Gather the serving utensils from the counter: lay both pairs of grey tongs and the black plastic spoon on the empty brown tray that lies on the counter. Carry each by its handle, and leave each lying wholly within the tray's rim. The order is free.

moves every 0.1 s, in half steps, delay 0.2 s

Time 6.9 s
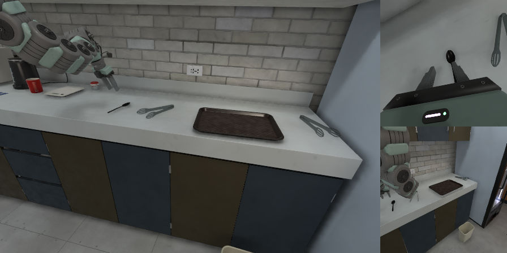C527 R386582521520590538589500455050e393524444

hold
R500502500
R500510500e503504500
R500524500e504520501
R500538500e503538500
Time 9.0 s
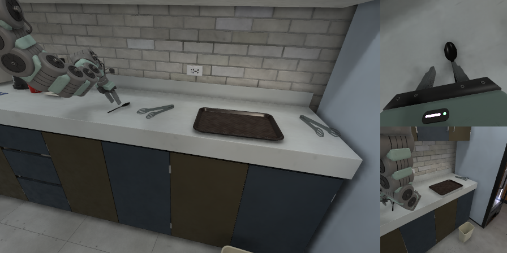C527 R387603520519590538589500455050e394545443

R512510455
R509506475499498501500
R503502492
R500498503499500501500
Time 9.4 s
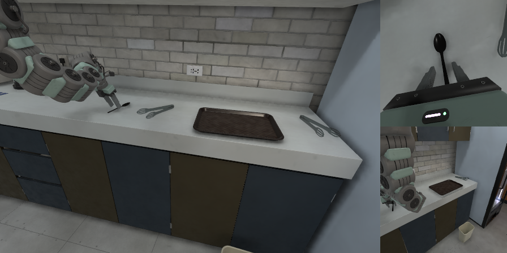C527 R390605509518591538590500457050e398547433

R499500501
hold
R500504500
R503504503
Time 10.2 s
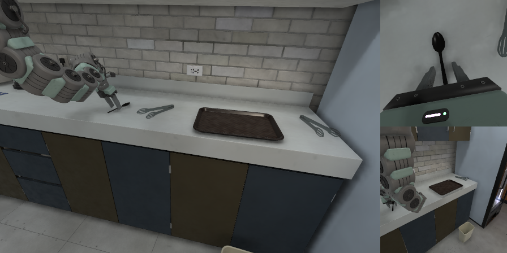C527 R390606510517591537590500457050e399547433

R501508501
R500510503
R500512503
R501512501
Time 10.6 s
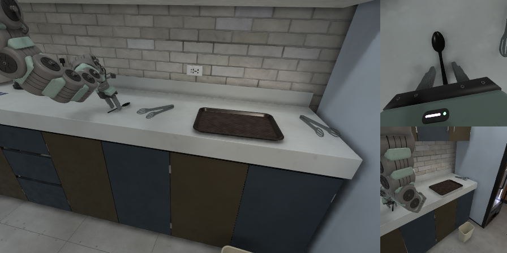C527 R390608510517591537590500457050e399548433

R501512501
R500500500
hold
hold
hold
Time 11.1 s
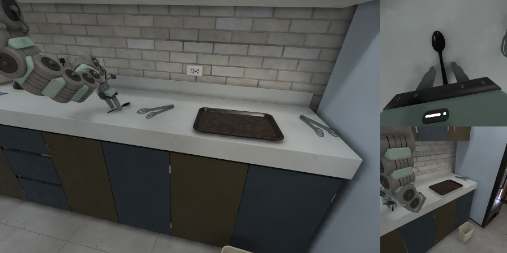C527 R390609510517591537590500457050e399548433

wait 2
R500500500500500500460
R500500500500500500460
R500500500500500500460
R501500501500500500460
R503500500500500500461
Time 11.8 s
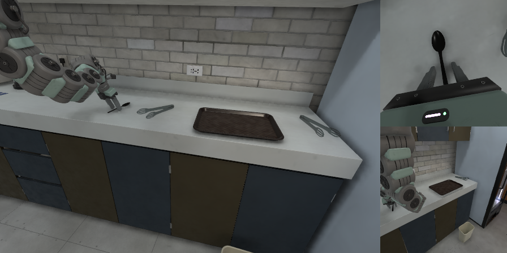C527 R390609510517591537590500457043e398548433

hold
hold
hold
hold
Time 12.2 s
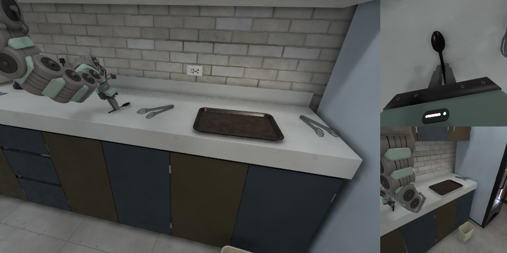C527 R391609510517591537590500457011e399548433

hold
R499488499
R497466497
R499444496
R497426494e522452517
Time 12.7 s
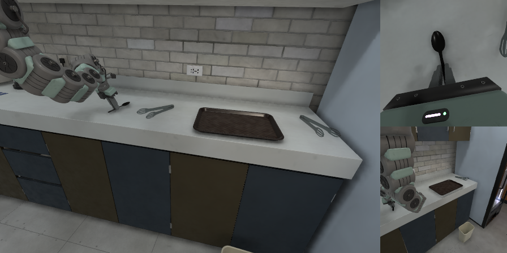C527 R390607510517591537590500457010e399548433

R496426493e532438521
R500442494e530444519
R499464496e518464513
R499484499e508482509
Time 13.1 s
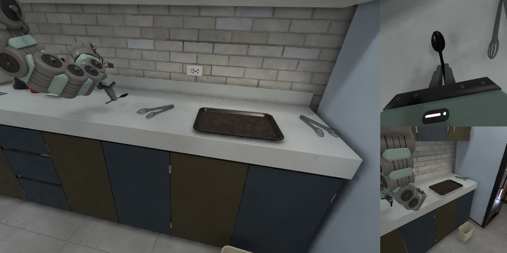C527 R390592509518591538590500457010e403540435

hold
hold
hold
hold
hold
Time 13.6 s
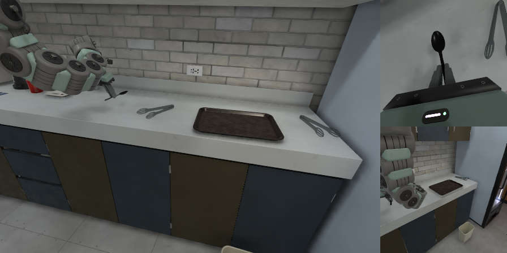C527 R390589509517591537590500457010e405535437

B500494500
B500483500
B500472500
B500462500
B500452500
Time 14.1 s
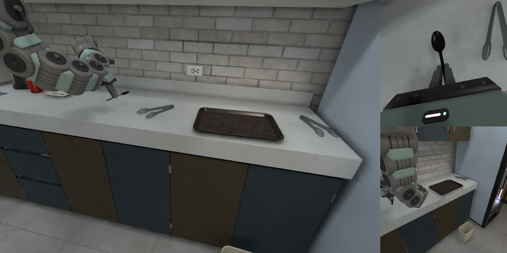C527 R394589508517591537590500457010e408535436

B500445500
B500440500
B500438500
B500437500
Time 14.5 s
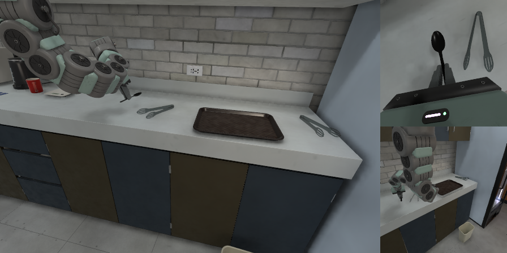C527 R416589503517591537590500457010e428535432

B500438500
B500441500
B500446499
B500454499
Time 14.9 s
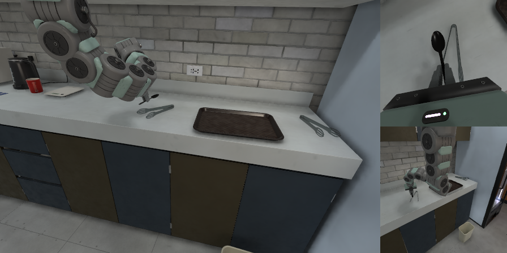C527 R444589497517591537590500457010e456535426

B500463500
B500474501
B500485500
hold
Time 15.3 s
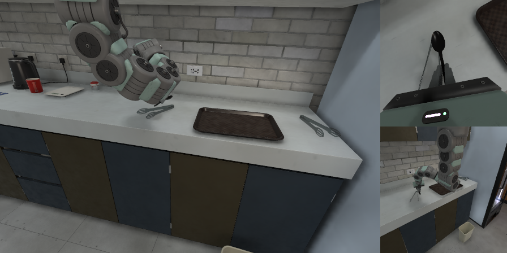C527 R463589493517591537590500457010e477535422

hold
hold
hold
hold
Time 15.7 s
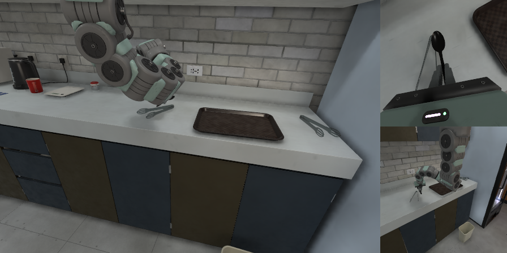C527 R465589493517591537590500457010e481535421

R525500497500508500500e518486496
R554500492500516500500e533478490
R584500488500524500500e538484482
R598500485500530500500e537492480
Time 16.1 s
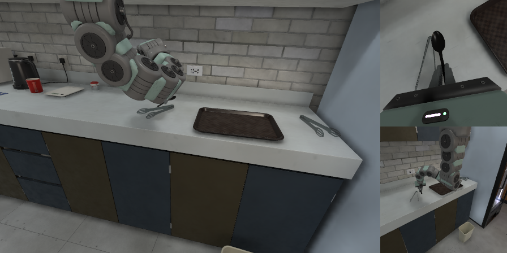C527 R468589493519591536589500454010e482534421

R609500485500534500500e537494483
R610500484501534499500e535494485
R612500482500534497500
R610500481499534499500
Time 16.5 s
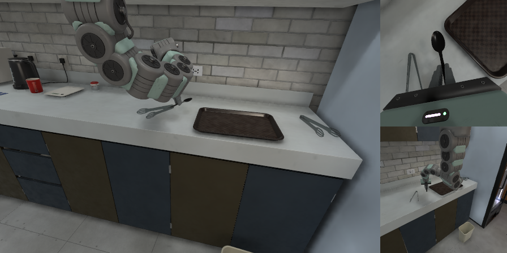C527 R489589489525592531576501435010e490531417

R609500482500536500500
R608498484501536499500
R609498485500534497500
R609498485500534497500
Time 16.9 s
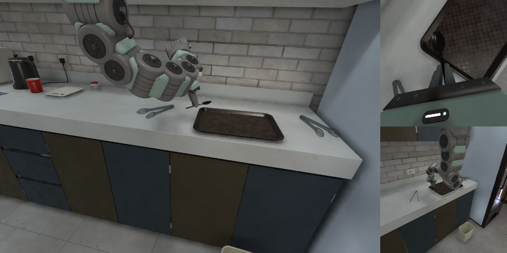C527 R513589485532592523557500418010e497530415

R608498484500534497500
R606498482501534499500
R608500484501534499500
R609500485500534497500
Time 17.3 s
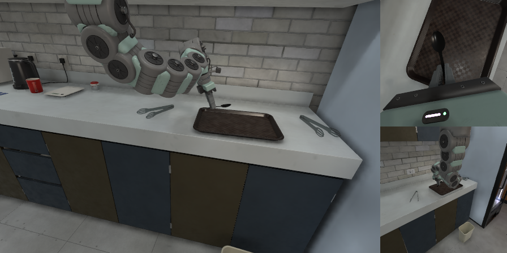C527 R536589481537592514535500406010e502529416

R608508487501532496500
R602520487501530496500
R586542491501526496500
R567558493501520496500e494526548
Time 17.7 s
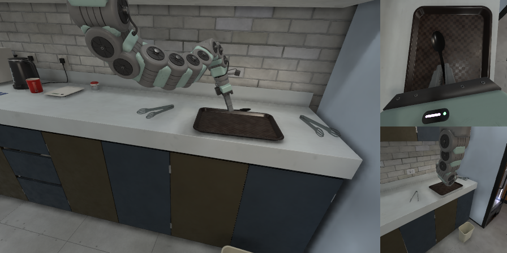C527 R559591477539592504510500401010e507527423

R540558495500510494500e493532530
R521548499e493526516
R508536503
R503530500
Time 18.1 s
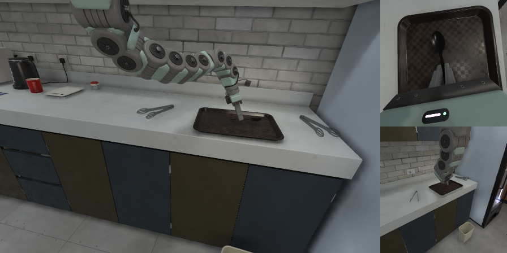C527 R572603475540592499498500400010e506530433

R501514501
hold
hold
hold
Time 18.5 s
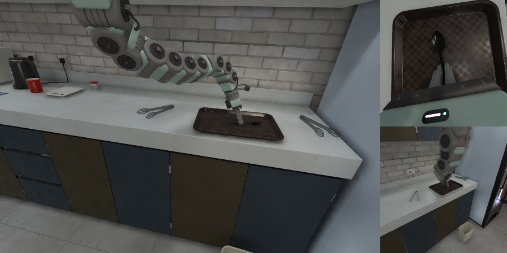C527 R573608475541591499498500400010e505532435

hold
R499500501499500501520
hold
hold
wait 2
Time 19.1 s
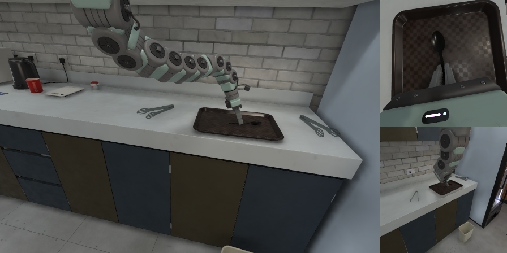C527 R572608475541591499499500400013e505532436

hold
hold
hold
R494478500
R486452500500500500540
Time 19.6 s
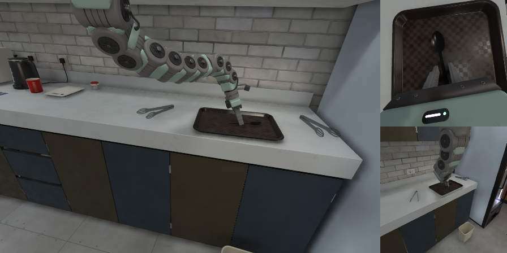C527 R572608475541591499499500400030e505532436

R470432504501496499540
R449428508500492500540
R426440516500488500540
R412458522499484501540
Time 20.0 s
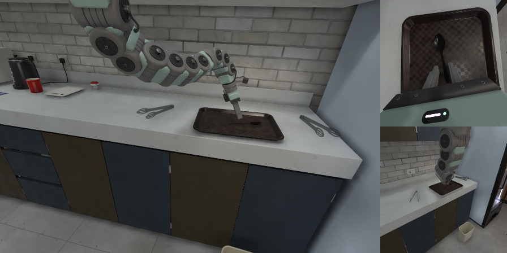C527 R567597476542591500500500400030e506531431

R401478525499480501540
R398490528499478501533
R397498526500478503500e476500493
R397500529500476503500e477494491
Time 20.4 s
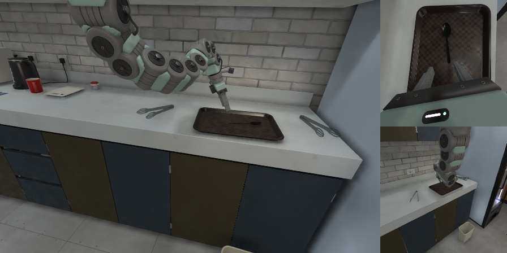C527 R548588480542591506513500401064e503530425

R395502527499476501500e475492497
R392502527500478500500e469496505
R392500530500478500500
R394500529500476503500
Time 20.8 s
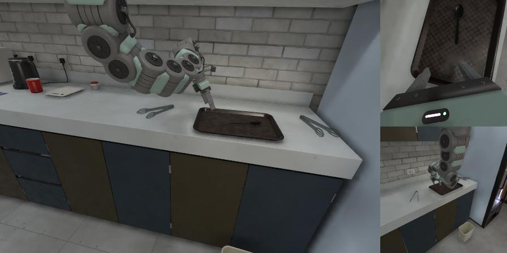C527 R527589486541591512530500405083e498530423

R394500529500476503500e467496515
R394502526500478500500e466490517
R394502526500478500500
R394500526500476500500
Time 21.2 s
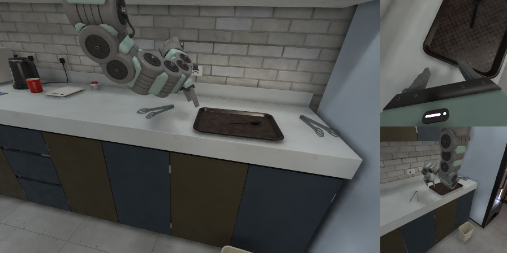C527 R504588493538590520545500411083e490530425

R395498527500476500500
R395500527500478500500
R394504529501478501500e449502525
R397508529501476501500e452498525
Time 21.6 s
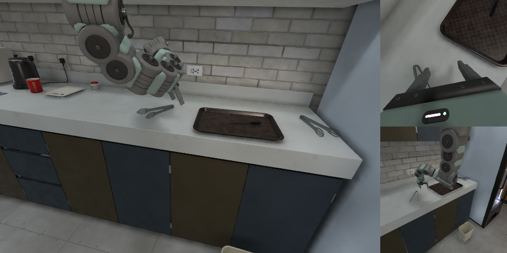C527 R482588498535590526560500420083e480531430

R406522530500478500500e450502524
R421534531500482500500
R456542524500488500500
R487540518
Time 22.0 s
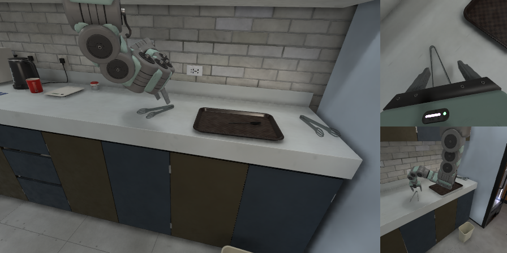C527 R461592505530590531572500430083e469532436

R506526509
hold
R501500501
hold
